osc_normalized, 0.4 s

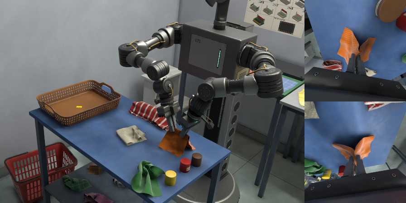R 476 94 85, 0 41 -91, -100 0 0, 9. L 475 155 84, 0 -34 -94, 100 0 0, 4. Base. Camera 1591 918 947, -67 -58 -47, -68 73 7

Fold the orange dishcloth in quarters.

[0.014, -0.014, 0.129, -0.006, -0.019, 0.000, 0.91, 0.014, -0.013, 0.135, -0.005, -0.032, 0.000, 1.00, 0.000, 0.000, 0.000]
